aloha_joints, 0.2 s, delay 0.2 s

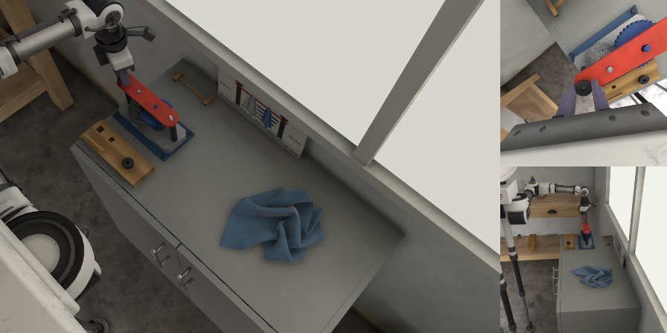R joints -90 99 95 95 -99 -85 -165, 636 362 145, 0 0 -100, -34 -94 0, 28. Torso joints 664. Base. Camera 292 -294 1081, 37 25 -90, 67 -73 7
[-1.569, 1.726, 1.651, 1.662, -1.721, -1.477, -2.879, 0.25, 0.664, 0.000, 0.000, 0.000]

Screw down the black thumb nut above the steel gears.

[-1.570, 1.718, 1.644, 1.662, -1.714, -1.485, -2.762, 0.18, 0.664, 0.000, 0.000, 0.000]
